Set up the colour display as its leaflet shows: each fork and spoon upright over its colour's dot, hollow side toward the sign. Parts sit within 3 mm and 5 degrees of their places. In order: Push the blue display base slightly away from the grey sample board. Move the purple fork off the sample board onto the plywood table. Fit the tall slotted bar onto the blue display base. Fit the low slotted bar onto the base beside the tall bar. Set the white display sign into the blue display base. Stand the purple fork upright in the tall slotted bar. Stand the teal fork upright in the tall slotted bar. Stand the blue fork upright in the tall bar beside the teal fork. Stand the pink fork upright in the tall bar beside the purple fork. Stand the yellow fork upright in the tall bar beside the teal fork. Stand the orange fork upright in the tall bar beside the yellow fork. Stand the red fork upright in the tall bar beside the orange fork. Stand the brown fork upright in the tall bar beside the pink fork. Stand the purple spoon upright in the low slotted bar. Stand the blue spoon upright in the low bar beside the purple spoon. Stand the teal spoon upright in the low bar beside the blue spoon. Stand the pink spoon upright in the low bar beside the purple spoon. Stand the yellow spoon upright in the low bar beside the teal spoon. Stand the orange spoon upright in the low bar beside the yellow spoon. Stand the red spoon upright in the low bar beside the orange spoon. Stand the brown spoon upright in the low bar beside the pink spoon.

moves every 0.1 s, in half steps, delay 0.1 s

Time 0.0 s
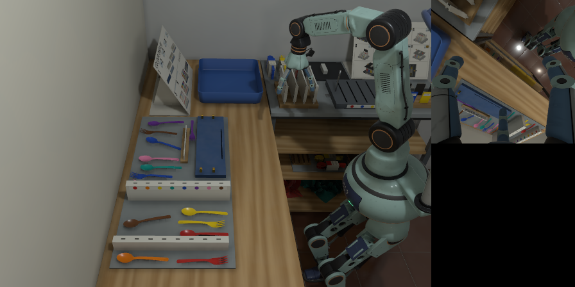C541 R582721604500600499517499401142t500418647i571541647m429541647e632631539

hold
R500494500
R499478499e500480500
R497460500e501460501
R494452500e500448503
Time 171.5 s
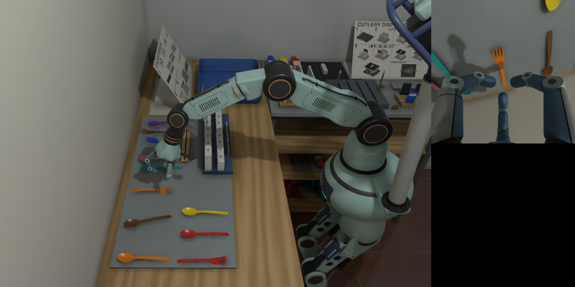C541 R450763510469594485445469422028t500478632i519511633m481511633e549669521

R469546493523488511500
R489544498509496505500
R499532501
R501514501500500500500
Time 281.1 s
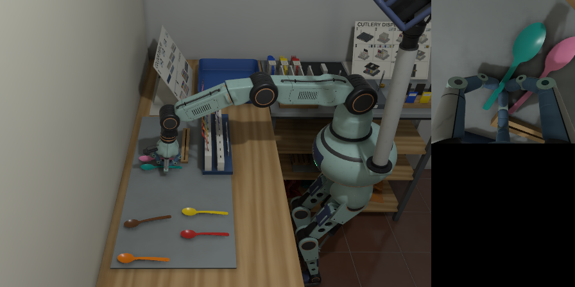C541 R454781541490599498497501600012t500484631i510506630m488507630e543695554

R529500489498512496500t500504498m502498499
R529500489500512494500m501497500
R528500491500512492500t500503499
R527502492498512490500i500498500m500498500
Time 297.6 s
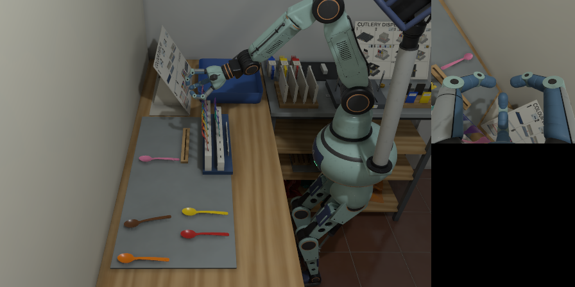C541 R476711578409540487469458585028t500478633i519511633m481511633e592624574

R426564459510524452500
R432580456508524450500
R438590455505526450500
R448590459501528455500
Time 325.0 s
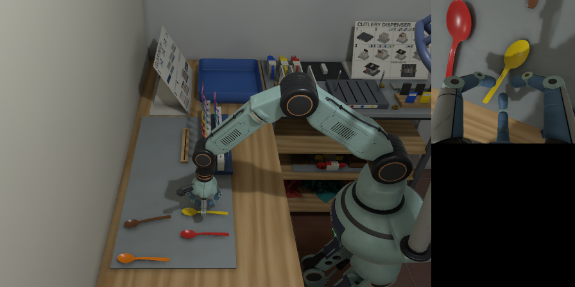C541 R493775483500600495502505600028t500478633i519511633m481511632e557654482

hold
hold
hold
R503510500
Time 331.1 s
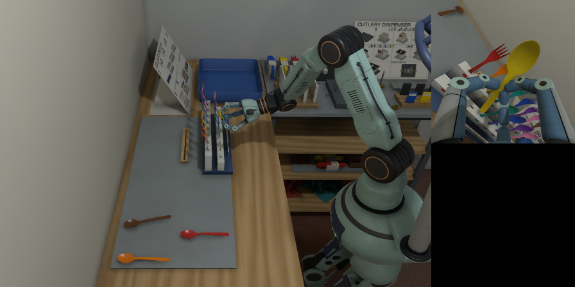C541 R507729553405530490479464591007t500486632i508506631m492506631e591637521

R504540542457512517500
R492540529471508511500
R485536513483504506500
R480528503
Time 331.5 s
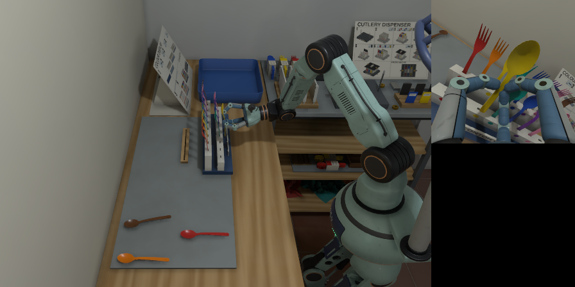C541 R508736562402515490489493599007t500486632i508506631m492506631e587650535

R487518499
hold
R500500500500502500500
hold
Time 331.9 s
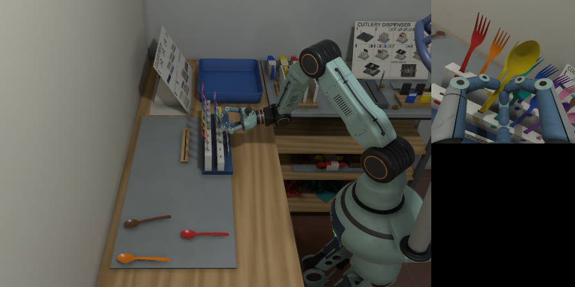C541 R505741563401513490490498599007t500486632i508506631m492506631e584655536

R499500499
hold
hold
hold
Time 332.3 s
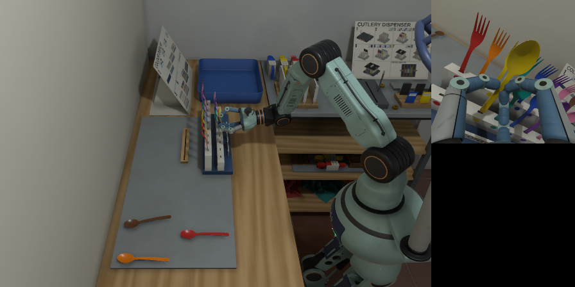C541 R505741563401513491491498600007t500486632i508506631m492506631e584654536

R500502500
R497506500
R494510500
R494510500
R494510500
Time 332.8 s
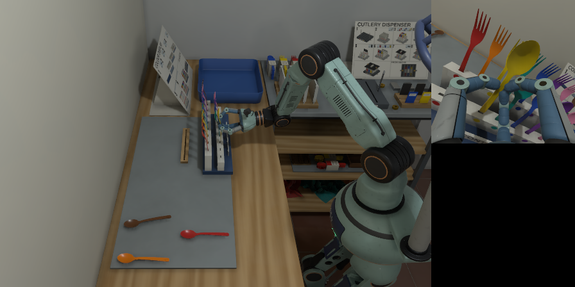C541 R504743563401513491491498600007t500486632i508506631m492506631e583655537

R496508499
R499506499
R500504500
R501504501
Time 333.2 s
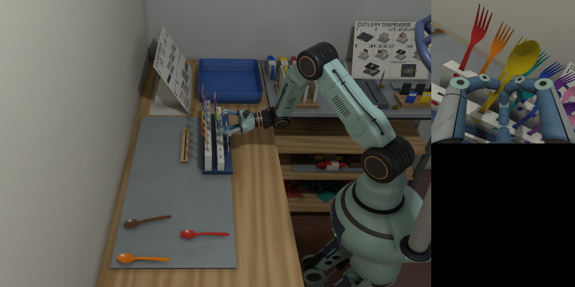C541 R504744563401513491491498600007t500486632i508506631m492506631e582657537

R500504500
R500504500
R500504500
R500504500
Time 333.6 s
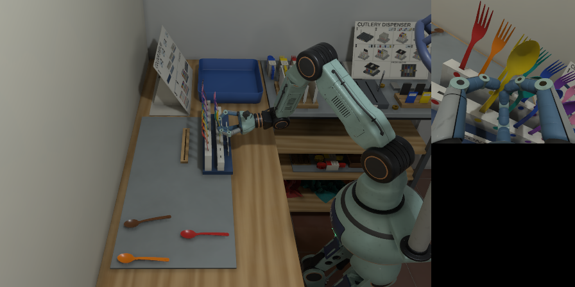C541 R504745563401513491491498600007t500486632i508506631m492506631e582658537

R500508500500498500500
R499510501
R499512501
R500512500
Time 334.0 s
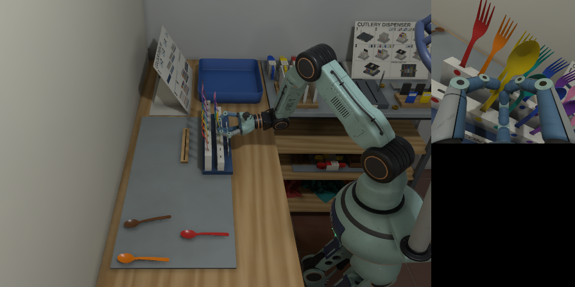C541 R504747563401513490490498599007t500486632i508506631m492506631e582659538

R500512500
R500510500499502501500
R500510500
R500512500500504500500
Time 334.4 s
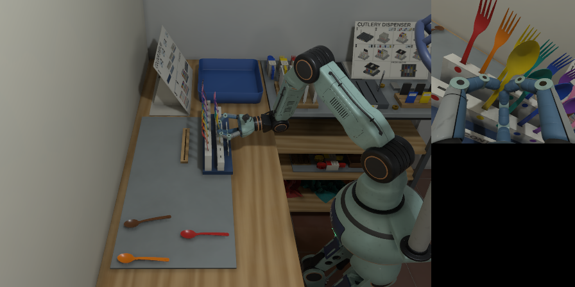C541 R504749563401512491490498600007t500486632i508506631m492506631e581661539

R500512500
R499512499499502499500
R499510499499502499500
R500508500
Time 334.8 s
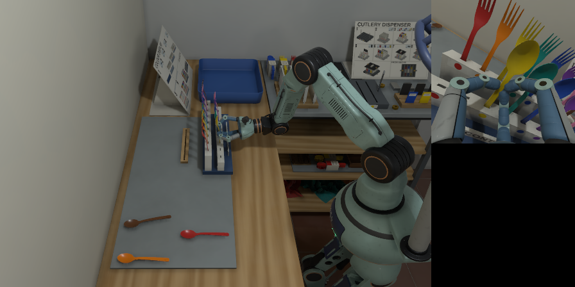C541 R504752563401513493492499600007t500486632i508506631m492506631e580663540

R500506500
R500504500
R500504500
hold
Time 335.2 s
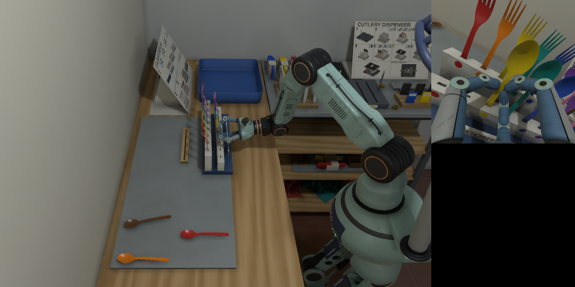C541 R504753563401513493493499600007t500486632i508506631m492507631e579664540

R500502500
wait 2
Ri498497498m501497498
Rt500502499i499499499m501499499
Rt500499500i501500500m499500500
Rt500497500i503501500m497501500
Rt500497500i503501500m497501500
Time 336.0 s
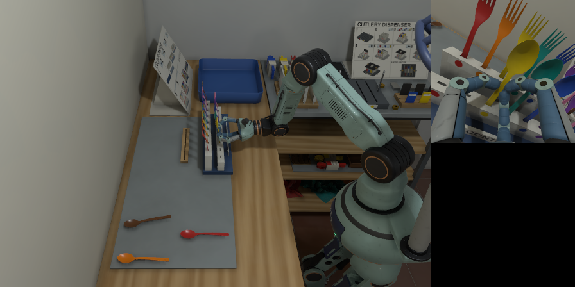C541 R504753563401513493493499600009t500485633i508507631m492507631e579664540

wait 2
Ri503501501m498501501
Ri503501501m497501501
Ri503501501
Ri502500501m497500501
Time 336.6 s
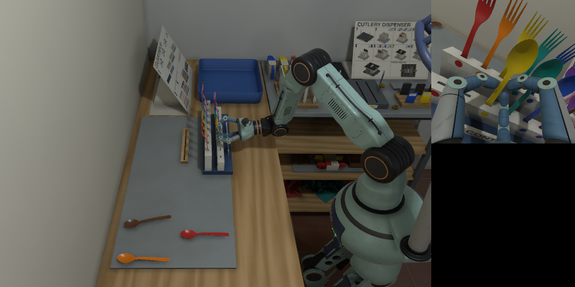C541 R504754563401513493493499600015t500483633i512508631m488509631e579664540

Ri502500501m498500501
hold
hold
R510498501
R524496501
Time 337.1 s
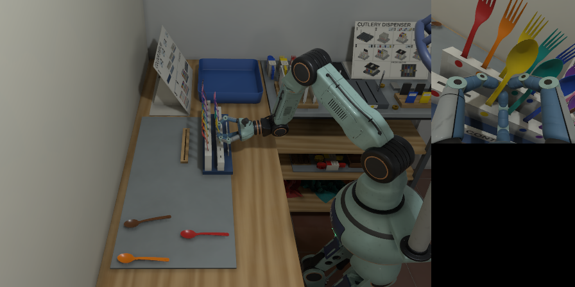C541 R504753563401513493493499600018t500482633i515509632m485509632e579664540

R535492495501500499500
R536486482501498496500
R524482454501496493500
R506480429501494490500t500496500i504502500m496502500
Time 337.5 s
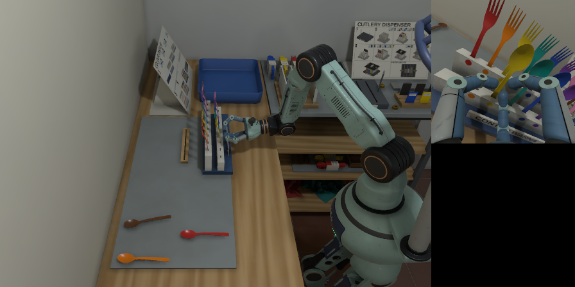C541 R511751560401515493492498600019t500482633i515509632m485509632e583660540

R490480408502490486500
R479482393502490483500t500496500i504502500
R466490384505492477500
R452500381506494473500
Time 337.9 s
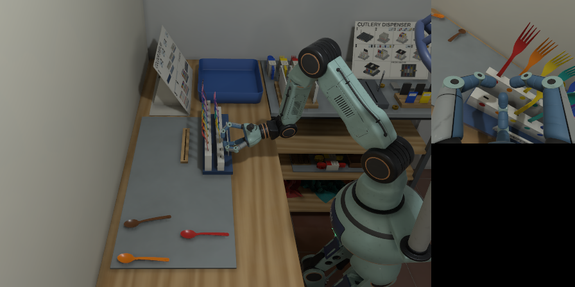C541 R509748542404524488487498599026t500479633i518510632m482510632e581649528

R440510389506498467500
R432518400506502467500
R423524404506504464500
R417528404507506463500
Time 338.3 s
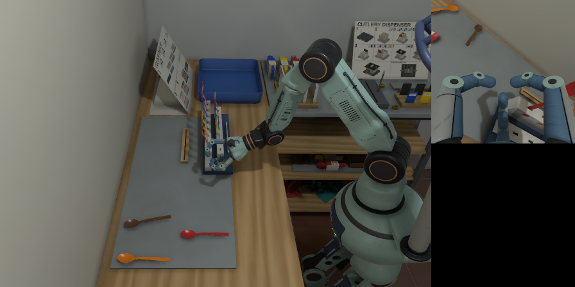C541 R494751516413548488485497599028t500478633i519511633m481511632e576641507

R416528400509508462500
R419528397511506461500
R424526394514506461500
R427526391516506460500
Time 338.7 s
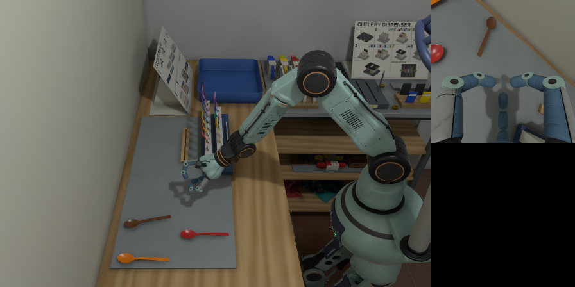C541 R477758494430571496488494599028t500478633i519511633m481511632e569641490

R431522392517504461500
R437520395517504464500
R443516394512508467500
R446512397506512470500
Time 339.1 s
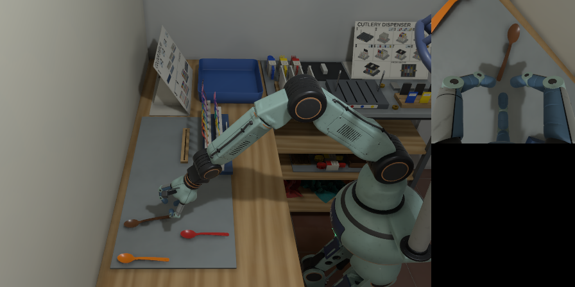C541 R462763471453588508489486598028t500478633i519511633m481511632e560650474

R453508401499514475500
R460508402492514479500
R470508406485512481500
R479510417481510485500
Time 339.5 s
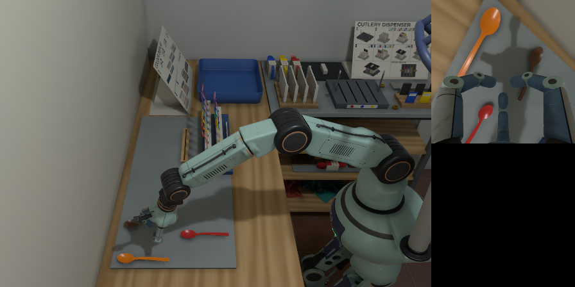C541 R453766449472595509497490599028t500478633i519511633m481511632e550669461

R486518435483508489500
R491526454486504492500
R496532475
R498534490
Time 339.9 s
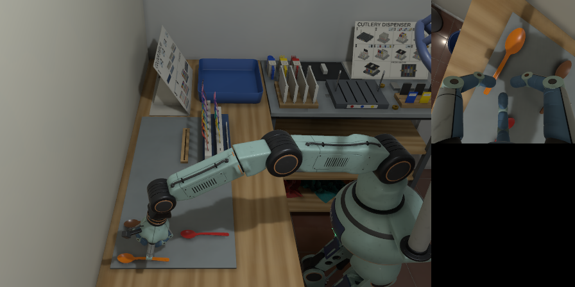C541 R451770436480598499501501600028t500478633i519511633m481511632e545685457

R500522497
hold
hold
hold
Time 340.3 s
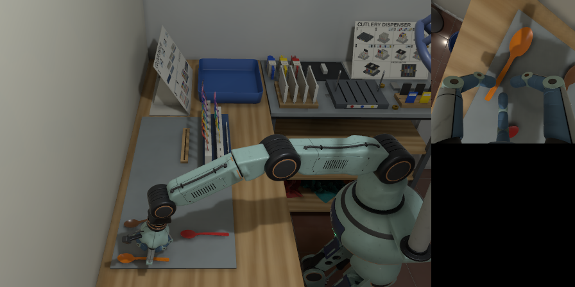C541 R451774435480598499501502600028t500478633i519511633m481511632e545688456

hold
R501512501499502499500
R503522500
R503524500500500500500
R501520499
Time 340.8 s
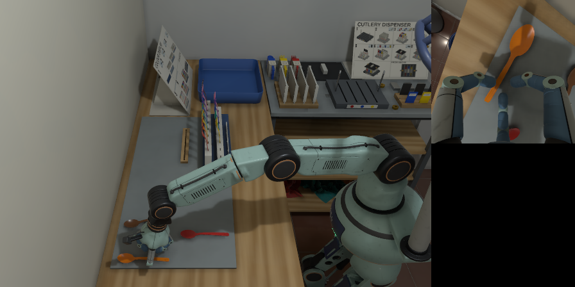C541 R451776435480598498502502600028t500478633i519511633m481511632e544690456

R501516499
R500512500t500506500i496498500m504498500
R500506500
R500504500i496498500m504498500
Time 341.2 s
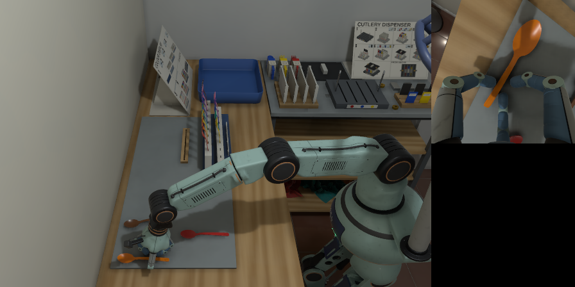C541 R451780435480598498502502600028t500478633i519511633m481511632e544691456

Rt500500499i499499500m501500500
Rt500502499i496498498m503498499
Rt500503498i495497497m504497498
hold
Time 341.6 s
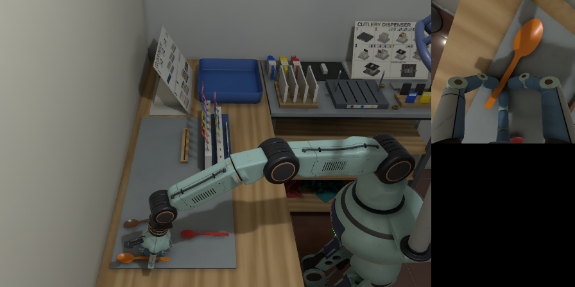C541 R451780435480598498502502600018t500483632i515509632m486509632e544691456

R504500501t500503499m504497498
R514500502i498498499
R523500505t500503499
R528500505500500497500
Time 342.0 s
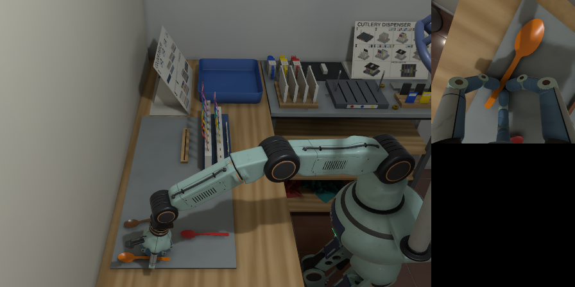C541 R453780435480598498502502600012t500485632i511507630m489507631e544689456

R533502506500502494500m500498500
R533502506501502493500i500498500m499499500
R534502507501500490500t500502499i501498500m498499501
R533504506500500489500i502498501
